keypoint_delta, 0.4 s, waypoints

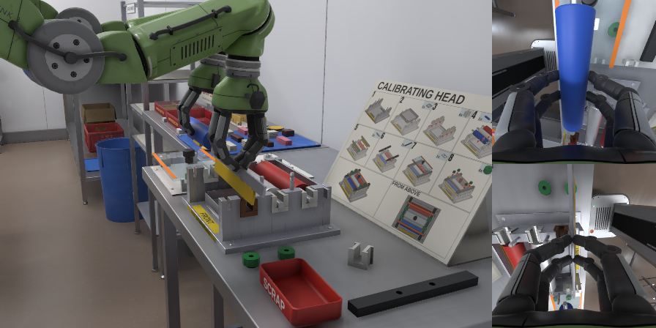R -20 235 857, -9 100 0, -92 -9 -37, 0, tips 19 -9 146, 18 5 145, -18 5 145, -18 -9 145. L -105 239 1146, -19 98 -8, 91 21 37, 36, tips 19 25 146, 18 -27 146, -18 -27 146, -18 26 145. Base. Camera 381, 0 27 96, 100 0 0

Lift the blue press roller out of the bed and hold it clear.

R429503571544494524544503524t500526484i500468479m500468478r500535476 L468499586485498497512504507t500464482i500549471m500549471r500453472 B500500500
